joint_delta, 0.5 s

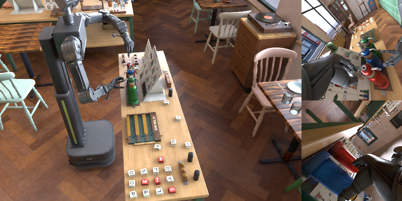R joints 14 37 -88 96 -100 -50 39, 369 -37 111, 100 -1 0, 1 100 0, 81, tips 13 -8 104, 18 87 105, 3 87 105, -11 87 102, -23 85 87. L joints 66 57 -73 127 69 -59 12, 432 108 312, 0 1 -100, -55 84 1, 10, tips 13 -29 105, 21 -52 106, 5 -50 105, -9 -36 47, -18 -35 43. Torso joints 864. Base. Camera 414 -1614 1312, 8 74 -66, 99 -12 -1

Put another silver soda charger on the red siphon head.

R500500500500499500500500t500499500i500500500m500500500r500500500l500501499 L509409490448526492429490t503484495i497510496m500505498r500500500l500500500 B500500500
